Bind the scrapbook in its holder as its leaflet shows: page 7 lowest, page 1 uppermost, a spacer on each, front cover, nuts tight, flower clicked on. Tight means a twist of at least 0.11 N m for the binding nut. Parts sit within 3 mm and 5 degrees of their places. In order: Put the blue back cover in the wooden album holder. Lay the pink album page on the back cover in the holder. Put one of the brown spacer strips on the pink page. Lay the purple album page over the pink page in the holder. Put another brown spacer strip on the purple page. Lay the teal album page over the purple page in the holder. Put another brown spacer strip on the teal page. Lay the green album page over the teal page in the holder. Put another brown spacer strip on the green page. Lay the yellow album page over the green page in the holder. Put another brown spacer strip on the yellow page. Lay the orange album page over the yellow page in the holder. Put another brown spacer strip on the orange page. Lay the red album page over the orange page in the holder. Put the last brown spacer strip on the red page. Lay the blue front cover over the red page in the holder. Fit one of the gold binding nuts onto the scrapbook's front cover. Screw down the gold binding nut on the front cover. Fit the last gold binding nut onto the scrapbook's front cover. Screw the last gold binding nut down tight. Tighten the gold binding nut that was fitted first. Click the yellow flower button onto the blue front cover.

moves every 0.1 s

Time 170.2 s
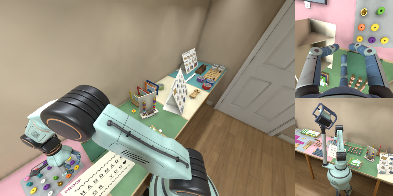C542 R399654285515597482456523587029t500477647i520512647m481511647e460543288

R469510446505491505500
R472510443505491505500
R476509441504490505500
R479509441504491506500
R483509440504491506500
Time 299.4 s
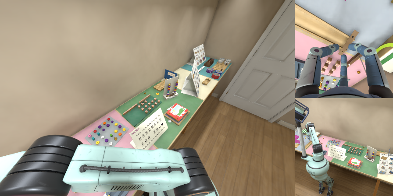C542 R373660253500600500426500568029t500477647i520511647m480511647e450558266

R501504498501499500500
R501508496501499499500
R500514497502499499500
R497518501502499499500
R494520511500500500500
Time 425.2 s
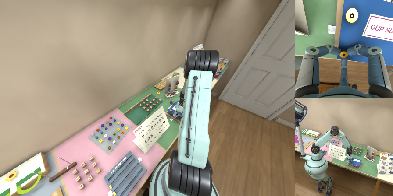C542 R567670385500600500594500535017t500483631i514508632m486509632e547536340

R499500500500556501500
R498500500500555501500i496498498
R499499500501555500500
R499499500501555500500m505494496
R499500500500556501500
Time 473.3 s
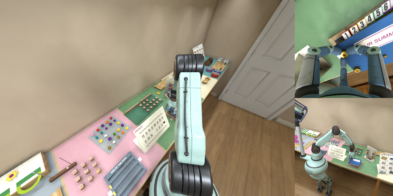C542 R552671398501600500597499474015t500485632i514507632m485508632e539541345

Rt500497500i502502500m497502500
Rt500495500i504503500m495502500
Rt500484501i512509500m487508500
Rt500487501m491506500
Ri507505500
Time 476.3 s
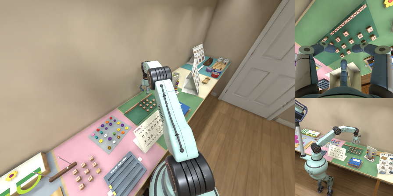C542 R497645436500600500595500468044t500470632i526515633m474515632e513558354

B500493500
B500487500
B500482501
B500478501
B500474501
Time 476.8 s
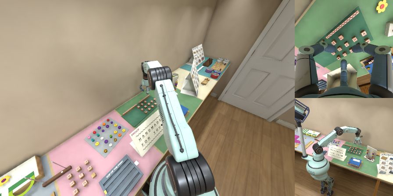C542 R497645436500600500595500468044t500470632i526515633m474515632e512558353

B500470501
B500467501
B500465501
B500464501
B500463501
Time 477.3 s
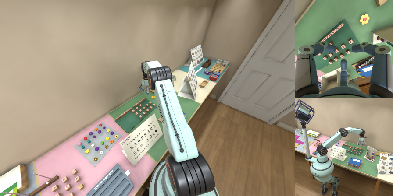C542 R497645436500600500595500468044t500470632i526515633m474515632e512558353

B500464501
B500465501
B500466501
B500468501
B500472501
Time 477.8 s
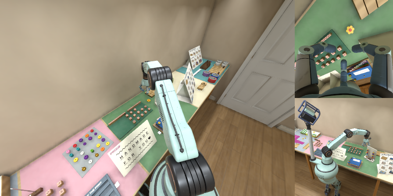C542 R497645436500600500595500468044t500470632i526515633m474515632e513558354

B500476501
B500480501
B500485500
B500490500
hold
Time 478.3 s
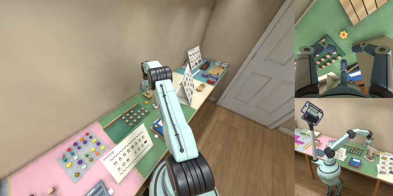C542 R497645436500600500595500468044t500470632i526515633m474515632e513558354

hold
hold
hold
hold
R493504500501500499500
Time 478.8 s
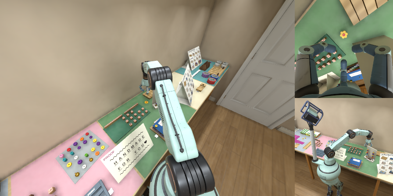C542 R497645436500600500595500468044t500470632i526515633m474515632e513558354

R485510500502501498500
R479522500503500497500
R481532501503498497500
R497539502501498500500
R516542502498500502500
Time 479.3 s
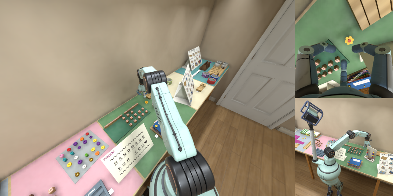C542 R491660437503600503595498470044t500470632i526515633m474515632e509564356

R524540501497501503500
R521534500498501503500
R512523500
R505516499
R501507500
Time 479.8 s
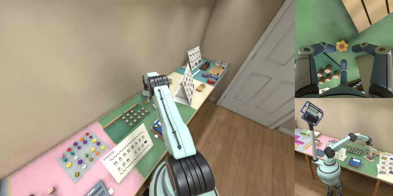C542 R498674436500600500595500469044t500470632i526515633m474515632e513572360

hold
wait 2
R499501500
R498503500
R498505500
R498505500
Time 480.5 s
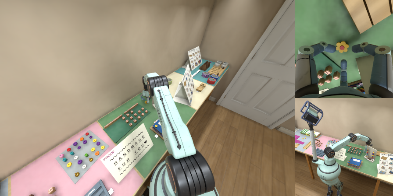C542 R498675436500600500595500468044t500470632i526515633m474515632e513573360

R498505500
R498505500
R498505500
R499505501
R499506500
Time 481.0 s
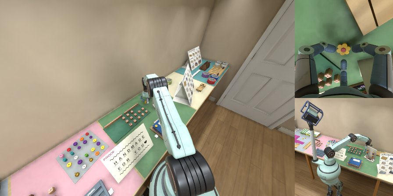C542 R497678437500600500595500468044t500470632i526515633m474515632e512575361

R499506500
R500506500
R500506500
R500506500
R500505500
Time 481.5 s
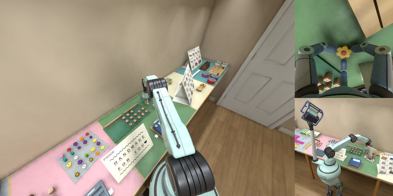C542 R497681437500600500595500468044t500470632i526515633m474515632e512578361

R500505500
R500506500
R500506500
R500506500
R500500500
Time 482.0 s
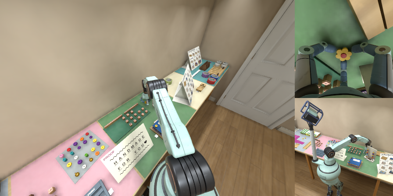C542 R497684437500600500595500468044t500470632i526515632m474515631e512579362

Rt500500501i501500501
hold
Rm500500501
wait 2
Rt500506499i496498500m508496500
Rt500506500m504498500
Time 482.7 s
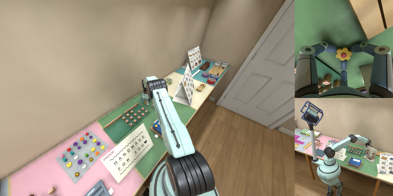C542 R497683437500600500595500468041t500472633i525514633m475514632e512579362

Rt500505500i496498500m504498500
Rt500499500i499500500
Rt500500498i497498498m504498498
Rt500503498i494496497m506496497
Rt500504498i494496497m506497497
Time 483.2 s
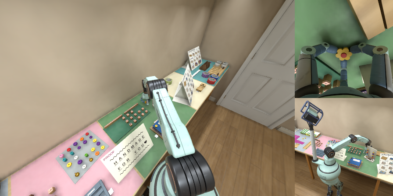C542 R497683436500600500595500468033t500475632i522513632m480511632e512579362

Rt500505498
Rm506497498
hold
R500498500
R500495500
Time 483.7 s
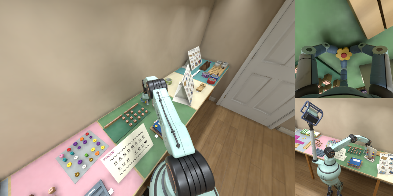C542 R497683437500600500595500468033t500475632i522513632m480511632e512579361

R500490500
R499483499
R495477494
R488473486499500499500
R482471476498499499500
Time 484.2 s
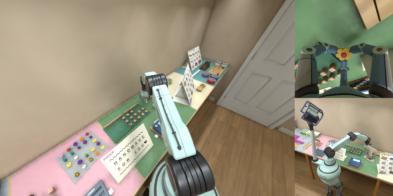C542 R493672432501600500595499469033t500475632i522513632m480511632e510570358

R479470465497499499500
R480470456497500499500
R486473451497500498500
R495477448496500498500
R504481446496502498500
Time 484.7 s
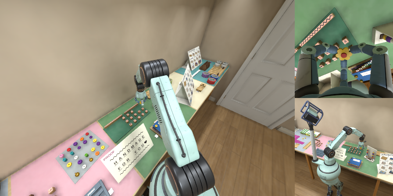C542 R487659410503600496595496469033t500475632i522513632m480511632e506546345

R513485446496504498500
R522489448495505498500i495496498m505496497
R530493450495506498500
R537496454496509499500
R542498459498512499500
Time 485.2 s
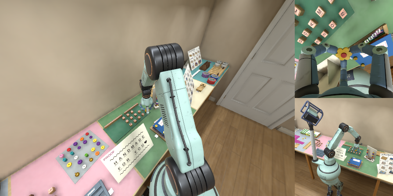C542 R499653383505599490591492460033t500475632i522512632m480511632e512529330

R547499463499515499500
R550500468500517500500
R554501473502520500500
R555500479504522500500
R555500484506524500500
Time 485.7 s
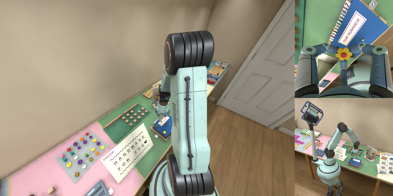C542 R529653366500600493569495428033t500475632i522512632m480511632e525520321

R550502489506523499500
R537508493505518498500
R523512497504511498500
R510513499
R503510500500501499500
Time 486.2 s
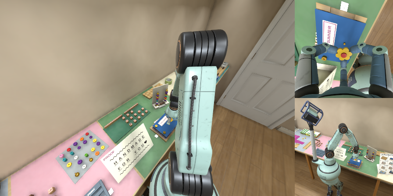C542 R543657363500600500551500414033t500475632i522512632m480511632e532519320

hold
hold
hold
R500505500501498500500t500505498i494495496m507495495
R500510499501496500500t500508496i490493494m511493492
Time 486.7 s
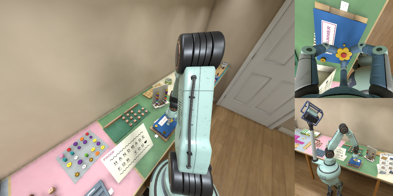C542 R543660363501600501553500415032t500475632i522512632m480511632e532520322

R500516499501495500500i489492493m512493492
R499520498502493500500t500509496i489493494
R500519498502493499500m511494494
R500515498501495499500
R500511499
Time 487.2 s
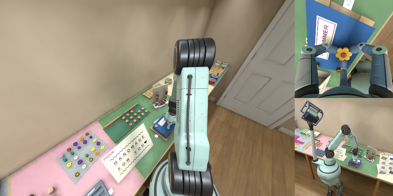C542 R543669362501600503561501421032t500475632i522511632m481510631e533525329

R500508500
R500506500
R500506500
R500505500
R500505500
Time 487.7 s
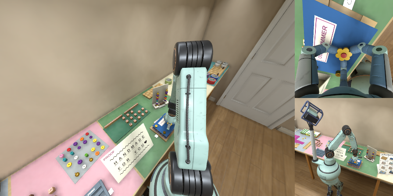C542 R543671363501600503561502421031t500476632i522511631m481510631e533527332

hold
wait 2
R499502500i490493495m510493495
R499501500
R499499500
R499498501
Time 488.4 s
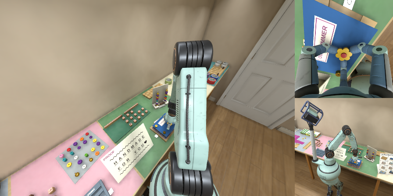C542 R543671363501600503561502421032t500476632i522511632m480510631e533527331

hold
R499499502
hold
hold
hold
hold
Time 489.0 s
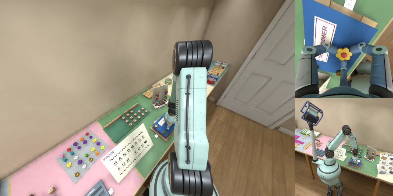C542 R543671363501600503561502421032t500476632i522512632m480511632e533527331

hold
Rt500507496i491494495m509494495
Rt500503498i496497498m504497498
Rt500499500i501500500m499500500
Rt500497500i502501500m498501500
Rt500496500i504502500m496502500
Rt500492502i507504503m492505502
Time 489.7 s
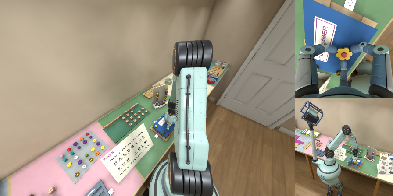C542 R543671363501600503561502421038t500473632i525513632m478512632e533527331

Rt500494502i505504503m492505502
Ri503503501m495503501
Rm497502501
Rm498502501
Ri502502501
R500497500m497502502
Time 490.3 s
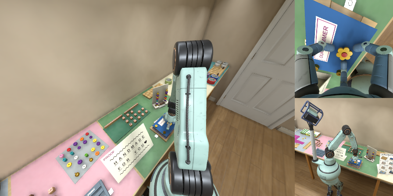C542 R543670363501600503561501421050t500467634i529517634m472516633e533527331

R500493500i501501501
R500485499m500500501
R500478499i499499500m501499500
R502472498
R506469495m501499499
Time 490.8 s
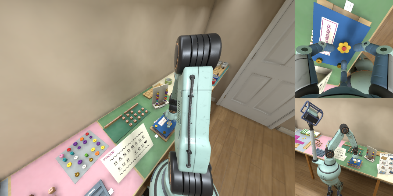C542 R543661363501600503561502421052t500467634i529517634m470517635e532521323

R511467490
R516465485
R518465483
R518467483
R514474486
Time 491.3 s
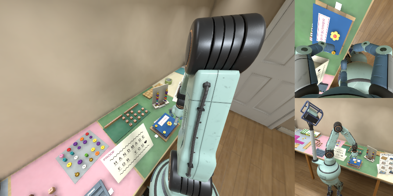C542 R551643355501600504561502421051t500467634i529517634m471516634e532511303

R510483491
R505491495
hold
hold
hold
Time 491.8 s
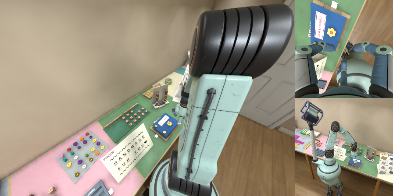C542 R554638353501600503561502421051t500467634i529517634m471516634e532510298

hold
hold
hold
hold
hold
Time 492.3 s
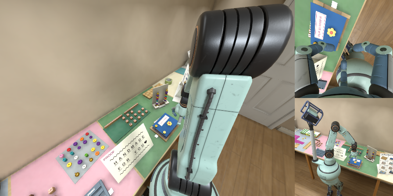C542 R554638353501600503561502421051t500467634i529517634m471516634e532510298

hold
hold
hold
hold
hold
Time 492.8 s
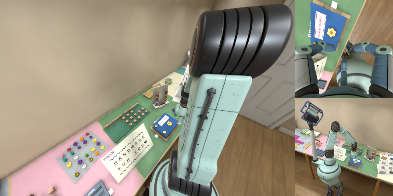C542 R554638353501600503561502421051t500467634i529517634m471516634e532510298

done
